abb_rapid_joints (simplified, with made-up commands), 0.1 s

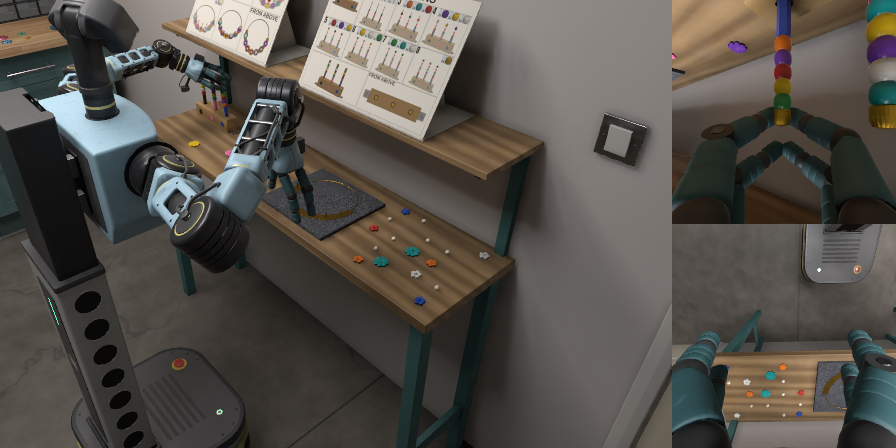R joints 65 111 -28 136 125 -108 -54, 253 -350 1071, 0 0 -100, 0 100 0, 112, tips 19 -66 131, 19 66 131, -19 66 131, -19 -66 131. L joints 66 71 -64 59 -42 53 21, 630 473 971, 72 -51 -47, 57 82 -1, 0, tips 18 7 130, 19 -10 130, -19 -7 129, -19 5 128. Torso joints 636. Base. Camera -314 -1143 1706, 54 61 -58, 75 -66 1
T_ROB_R: MoveAbsJ [64.5,111.0,-28.5,135.9,124.8,-107.8,-54.3], v10, fine, tool0;
T_ROB_R: g_MoveTo 111.7;
T_ROB_R: Set_thumb [18.5,-65.9,131.1];
T_ROB_R: Set_index [18.6,65.7,131.2];
T_ROB_R: Set_middle [-18.6,65.7,131.2];
T_ROB_R: Set_ring [-18.6,-65.8,131.2];
T_ROB_L: MoveAbsJ [65.9,71.1,-64.3,59.0,-42.0,53.5,20.9], v10, fine, tool0;
T_ROB_L: g_MoveTo 0.2;
T_ROB_L: Set_thumb [18.3,6.9,129.7];
T_ROB_L: Set_index [18.6,-9.5,130.4];
T_ROB_L: Set_middle [-18.6,-7.3,128.8];
T_ROB_L: Set_ring [-18.6,5.2,128.3];
Set_torso [635.8];
Set_base [0.0,0.0,0.0];

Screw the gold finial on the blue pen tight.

T_ROB_R: MoveAbsJ [64.6,111.1,-28.5,136.0,124.8,-107.8,-54.3], v20, fine, tool0;
T_ROB_R: Set_ring [-18.6,-65.7,131.2];
T_ROB_L: MoveAbsJ [66.0,71.1,-64.2,58.6,-41.8,54.3,20.4], v30, fine, tool0;
T_ROB_L: g_MoveTo 5.4;
T_ROB_L: Set_thumb [18.2,9.8,129.8];
T_ROB_L: Set_index [18.6,-14.1,131.1];
T_ROB_L: Set_middle [-18.6,-9.3,128.8];
T_ROB_L: Set_ring [-18.6,7.2,128.2];
Set_base [0.0,0.2,0.0];
